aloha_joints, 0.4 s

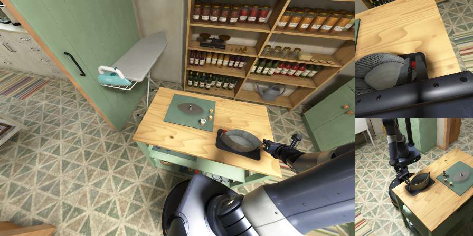R joints 30 36 116 103 34 38, 495 -108 911, 70 23 -68, 31 -95 0, 11. Torso joints 508. Base. Camera 4 189 1524, 51 29 -81, 49 -87 0
[0.518, 0.634, 2.025, 1.796, 0.593, 0.662, 0.10, 0.508, 0.000, 0.000, 0.000]

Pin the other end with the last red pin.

[0.520, 0.662, 2.025, 1.835, 0.600, 0.612, 0.00, 0.508, 0.000, 0.000, 0.000]
